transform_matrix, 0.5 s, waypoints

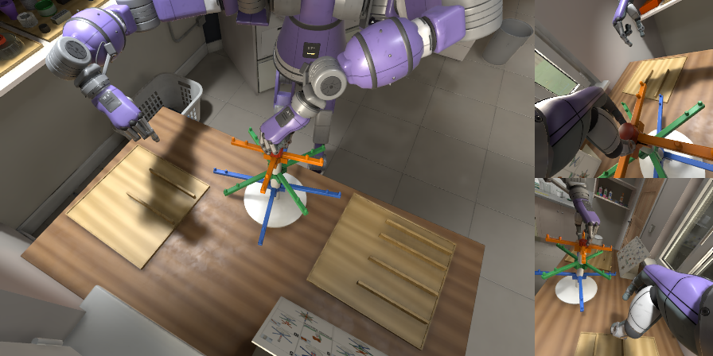R 478 -384 317, -11 24 -97, 68 73 11, 29, tips 15 16 125, 15 77 125, 6 43 74, -10 40 66. L 470 -64 292, 1 0 -100, -53 85 0, 17, tips 15 -24 124, 15 -67 125, 6 -45 64, -10 -43 56. Base. Camera 930 -16 918, -51 -8 -86, -14 99 -1
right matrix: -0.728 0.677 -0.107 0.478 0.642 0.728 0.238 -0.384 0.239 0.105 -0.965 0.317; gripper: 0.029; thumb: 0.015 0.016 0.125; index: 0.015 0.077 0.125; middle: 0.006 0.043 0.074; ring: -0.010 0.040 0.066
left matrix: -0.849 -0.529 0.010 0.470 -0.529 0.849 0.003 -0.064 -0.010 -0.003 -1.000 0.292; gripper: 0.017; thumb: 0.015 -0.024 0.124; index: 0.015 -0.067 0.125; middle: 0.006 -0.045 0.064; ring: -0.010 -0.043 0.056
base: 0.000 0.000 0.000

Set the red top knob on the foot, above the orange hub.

right matrix: -0.728 0.677 -0.108 0.479 0.642 0.729 0.238 -0.384 0.240 0.104 -0.965 0.316; middle: 0.006 0.044 0.074; ring: -0.010 0.040 0.067
left matrix: -0.908 -0.419 0.013 0.471 -0.419 0.908 0.003 -0.064 -0.013 -0.003 -1.000 0.289; gripper: 0.001; thumb: 0.016 -0.040 0.121; index: 0.017 -0.052 0.121; ring: -0.010 -0.042 0.056
